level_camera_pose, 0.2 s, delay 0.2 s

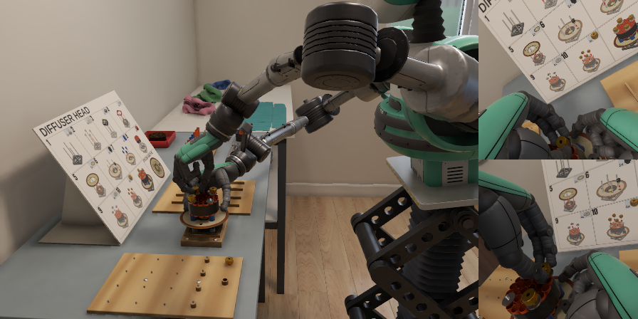R -87 417 845, -9 50 -86, -100 -2 9, 47, tips 19 5 124, 15 89 125, 6 44 74, -10 40 66, -21 39 59. L -106 368 841, 1 100 0, 100 -1 6, 8, tips 17 -35 124, 23 -59 125, 6 -57 124, -10 -41 57, -22 -41 51. Base. Camera 1296, -1 34 94, 100 2 0
R478604461491550414400498509047t500500500i500500500m500500500r500500500l500500500 L474592460501600500600499506008t500500500i500500500m500500500r500500500l500500500 B500500500

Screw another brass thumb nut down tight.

R478605461492551414400499509047t498500500i498499500 L473592460501600500577499436000t498488496i499507498m500503499r500499499l501501501
